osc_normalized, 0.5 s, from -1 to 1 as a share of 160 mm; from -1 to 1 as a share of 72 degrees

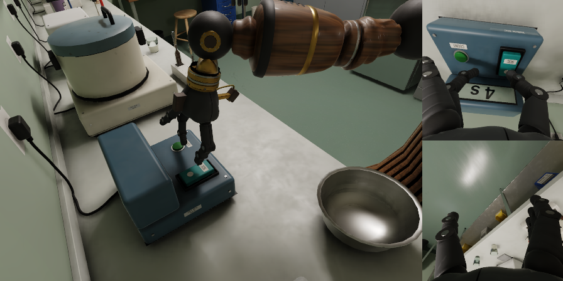R 699 -237 235, 0 0 -100, 0 100 0, 126, tips 0 -75 145, 23 74 147, 0 74 147, -23 74 147. L 694 512 122, 25 19 -95, -71 70 -5, 50, tips 0 35 145, 23 -101 131, 0 -33 146, -23 -101 131. Camera 514 885 501, 25 -70 -66, -96 -24 -11

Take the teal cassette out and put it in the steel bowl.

[-0.002, -0.003, 0.000, 0.000, 0.000, -0.001, -1.00, 0.000, 0.000, 0.000, 0.000, 0.000, 0.000, 0.000, 0.000, 0.000, 0.000, 0.000, 0.000, -0.132, 0.119, 0.009, 0.014, 0.028, -0.002, 0.20, 0.000, 0.000, 0.000, 0.000, 0.000, 0.000, 0.000, 0.000, 0.000, 0.000, 0.000, 0.000]
